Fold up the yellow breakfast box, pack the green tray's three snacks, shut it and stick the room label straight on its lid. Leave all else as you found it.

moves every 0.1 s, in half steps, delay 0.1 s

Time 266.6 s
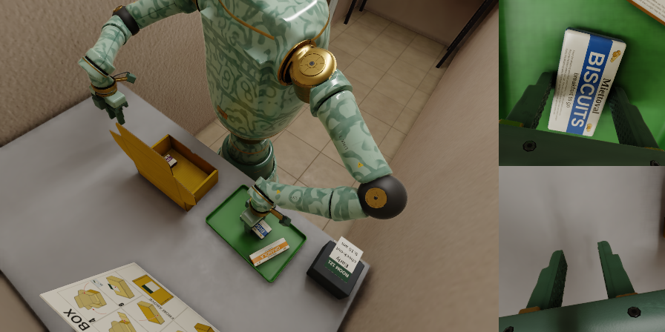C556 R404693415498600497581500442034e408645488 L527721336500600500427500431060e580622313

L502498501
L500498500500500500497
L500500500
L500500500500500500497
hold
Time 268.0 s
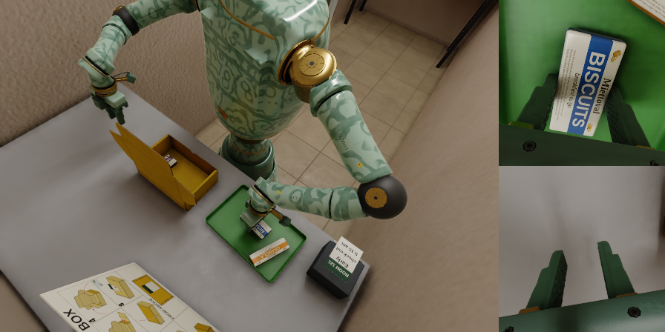C556 R404693415498600497581500442034e408645488 L527720336500600500427500431049e580622313

L499436502500478500500
L499462502500468500500
L499476502500462500500
L500478500500462500500
L500478500501462498500
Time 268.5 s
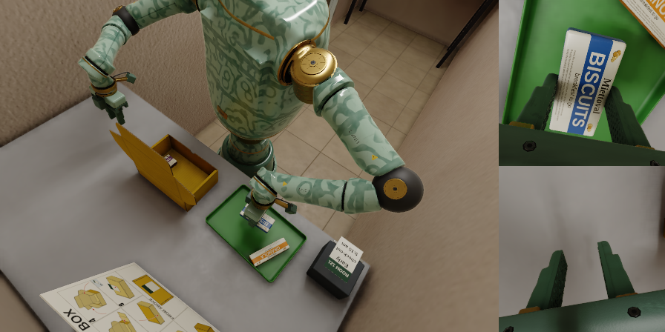C556 R404693415498600497581500442034e408645488 L527709336500600500444500417049e586617315

L499478502501462498500
L499478502500460500500
L500480500500460500500
L500480503500462500500
L499480502500462500500
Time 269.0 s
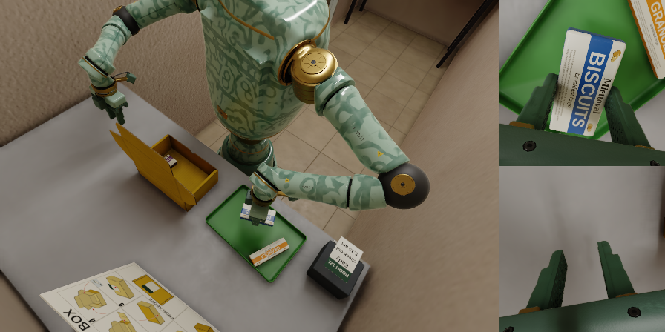C556 R405693415498600497581500442034e407645488 L526703336500600501480501402049e588615316

L499478502501462498500
L500478500501462498500
L499478502500462500500
L499480502500462500500
L496482505500462500500
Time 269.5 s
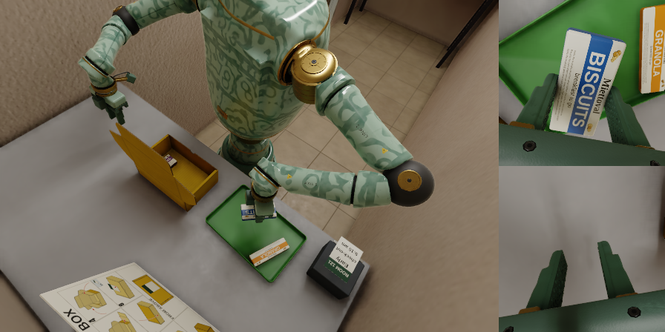C556 R405693415498600497581500442034e407645488 L526697336501600501515501401049e589613317

L487486510501462498500
L463490524500468500500e453506476
L437494537500472500500
L418498545500476500500
L409502553500478500500
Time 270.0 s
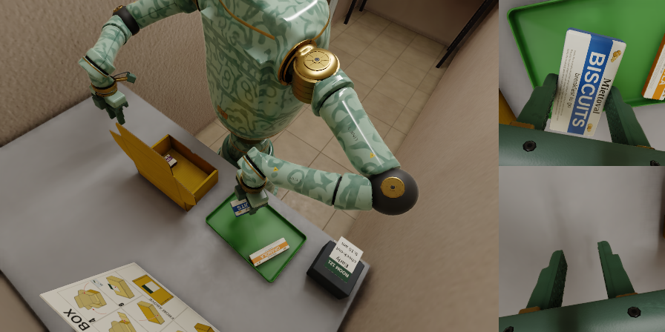C556 R405692415498600497581500442034e408644488 L517695342501600501543501410049e581614313

L404500557499480502500
L404498557499480502500
L404498557502478501500
L404500557502478501500
L404502557500478503500
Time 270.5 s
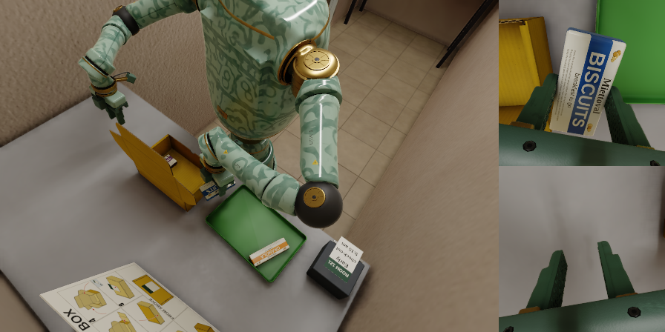C556 R404693415498600497581500442034e408644488 L492695356501600501560500420049e546621307

L405500555499480502500
L405498555499480502500
L405500555500480503500
L405500555500478503500
L411500552502480501500
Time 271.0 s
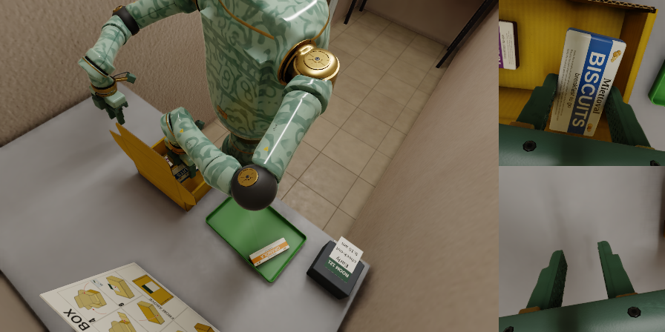C556 R404693415498600497581500442034e408644488 L469695369500600500572500431049e515623316

L443498534502488501500
hold
hold
hold
L500500500499500502500
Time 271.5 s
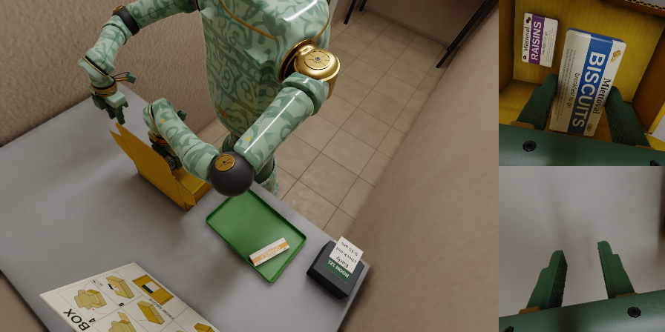C556 R405692415498600497581500442034e408644488 L457695376500600501579500438049e504623323

hold
L500522500
L501562498
L503594500
L501604498
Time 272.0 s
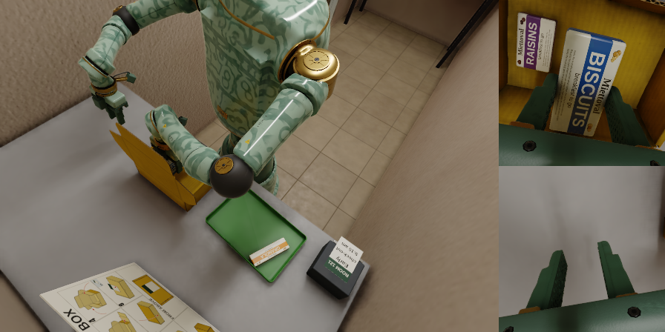C556 R405693415498600497581500442034e408644488 L457704376500600500579500438049e504627324

L500588500
L500560500
L502532501500500500509
L503514500
hold
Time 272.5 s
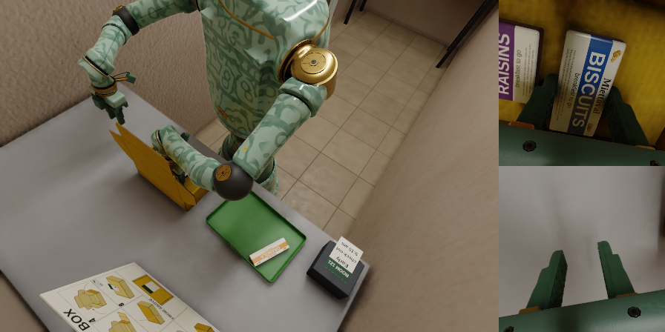C556 R404693415498600497581500442034e408644488 L457721376500600500579500438049e505639329

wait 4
L500498500
hold
hold
hold
L500456500
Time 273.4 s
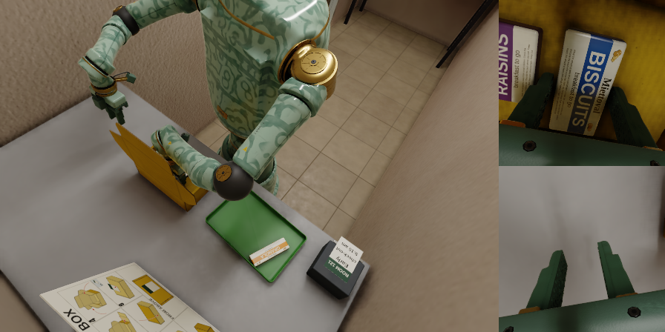C556 R404693415498600497581500442034e408644488 L457721376500600500579500438058e505640329

L500414500
L500392500
L506396499
L530416485500502500500
L558440469501504498500
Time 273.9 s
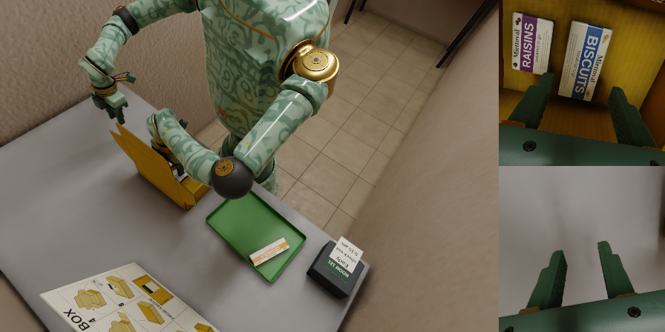C556 R404693415498600497581500442034e408644488 L457704376500600500579500438058e504627324

L580470456501506498500
L588490450501508498500
L592500448501508498500
L595502447501508498500
L595502445500508497500
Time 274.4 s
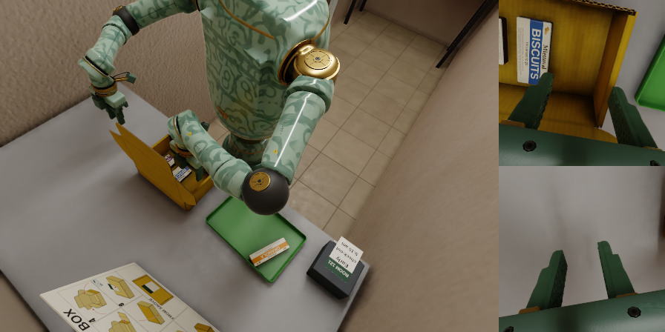C556 R404693415498600497581500442034e408645488 L476694365500600501575501434058e523621312

L593500443500508497500
L591500442501506498500
L590502441501506498500
L588502440502508497500
L585500437504508495500
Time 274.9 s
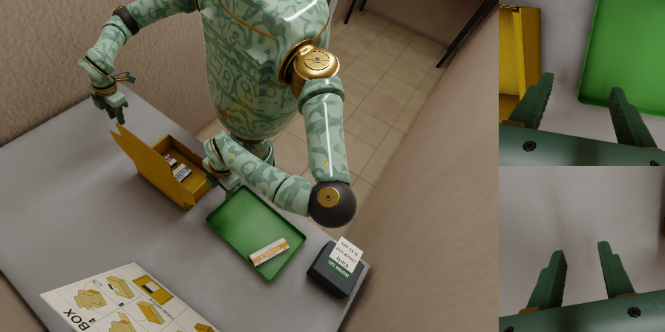C556 R404693415498600497581500442034e408645488 L500695350500600502571501429058e555619307

L582500435504506495500
L582500432504506495500
L581502429504508495500
L579504429502510497497
L577512428497516500500
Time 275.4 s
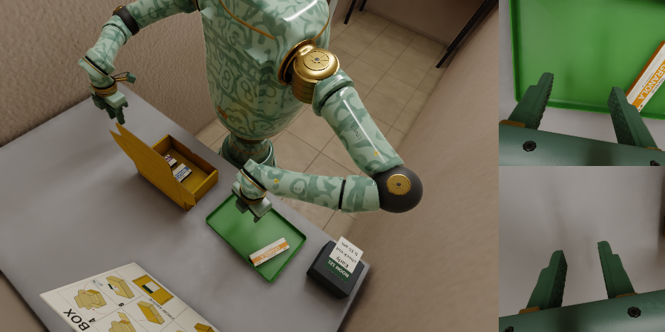C556 R405693415498600497581500442034e408645488 L521695333504600506566502425058e585613315

L573522430493524505497
L571540436491528505500
L561550446491526505500
L538536469493516505500
hold
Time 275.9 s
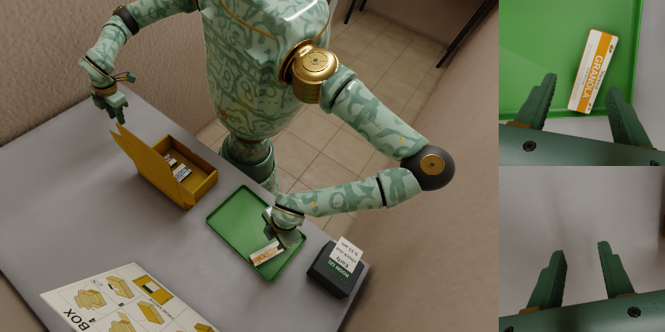C556 R405692415498600497581500442034e408645488 L540703316501600501550501413052e600609324

L501500498
hold
L496506499
L483538492
L471570485
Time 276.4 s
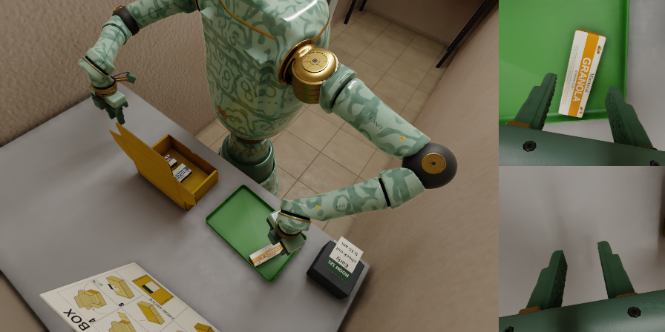C556 R405692415498600497581500442034e408644488 L541705314499600500548500412052e600609324

L476576486
L488562493
L498534499
hold
L500500500
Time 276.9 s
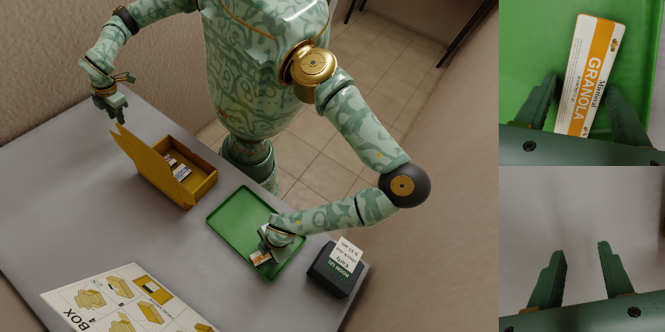C556 R405693415498600497581500442034e408645488 L537721312500600500548500412052e589615317

L500500500500500500497
L500500500500500500496
hold
L500498503500500500497
hold
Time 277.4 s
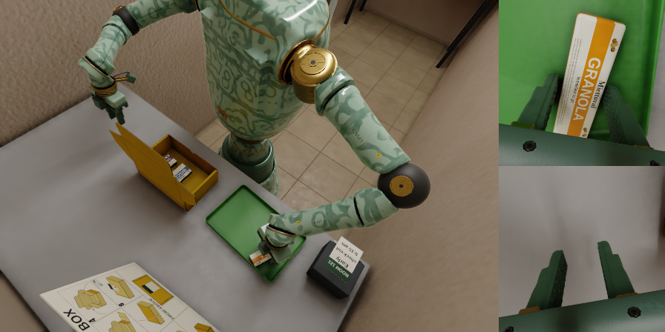C556 R404693415498600497581500442034e408644488 L537721311499600500548500412048e589615317

L500498500500500500497
hold
L500500500500500500497
hold
L502500501500500500497
